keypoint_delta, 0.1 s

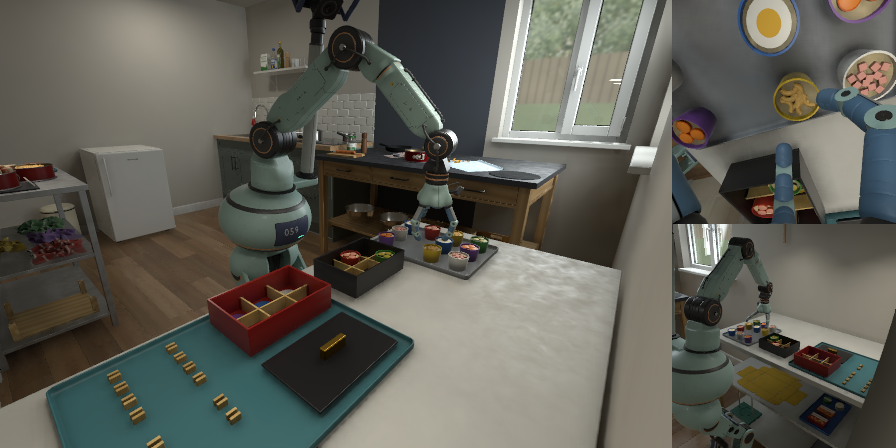R 272 330 875, 0 100 5, -4 5 -100, 113, tips 0 -111 126, 35 21 146, -36 21 146. Base. Camera 1194, 0 33 94, 100 0 0

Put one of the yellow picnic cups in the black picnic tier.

R503507501495500505504500496t500500500i500500500m500500500 B500500500
